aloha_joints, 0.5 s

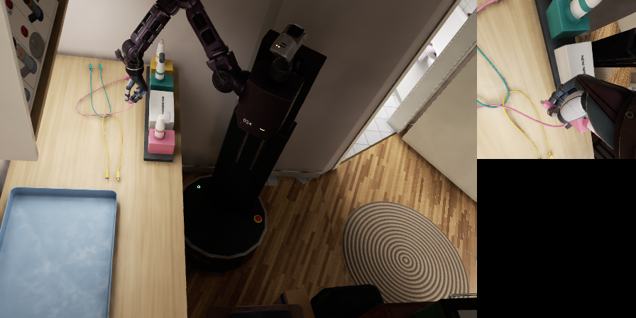R joints 23 134 -71 118 -39 43 -10, 204 -479 128, 62 -9 -78, -64 51 -57, 6, tips 13 31 104, 21 49 105, 6 50 105, -8 35 47, -18 35 43. Torso joints 670. Base. Camera 1170 121 1290, -63 -8 -77, -41 88 24
[0.396, 2.333, -1.245, 2.053, -0.680, 0.749, -0.176, 0.07, 0.013, 0.031, 0.104, 0.021, 0.049, 0.105, 0.006, 0.050, 0.105, -0.008, 0.035, 0.047, -0.018, 0.035, 0.043, 0.670, 0.000, 0.000, 0.000]

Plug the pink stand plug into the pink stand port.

[0.405, 2.327, -1.256, 2.039, -0.677, 0.758, -0.188, 0.00, 0.016, 0.049, 0.097, 0.018, 0.037, 0.100, 0.005, 0.040, 0.100, -0.009, 0.036, 0.047, -0.018, 0.035, 0.043, 0.670, 0.039, 0.043, -0.103]
